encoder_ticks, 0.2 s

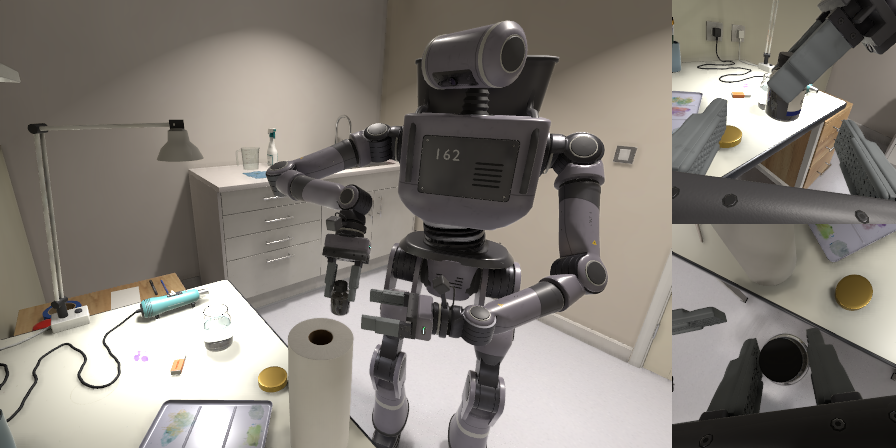R joints 58 53 -74 122 -141 76 65, 464 -206 183, 54 6 -84, 9 -100 -1, 40. L joints 35 7 -59 65 -47 37 -103, 455 -138 160, 11 -99 -1, -99 -11 0, 94. Torso joints 388. Camera 1073 12 566, -88 -34 -33, -37 93 3
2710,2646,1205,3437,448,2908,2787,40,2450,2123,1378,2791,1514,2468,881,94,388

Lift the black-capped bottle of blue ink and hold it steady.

2709,2647,1206,3438,448,2908,2787,0,2450,2120,1378,2789,1514,2468,880,84,388
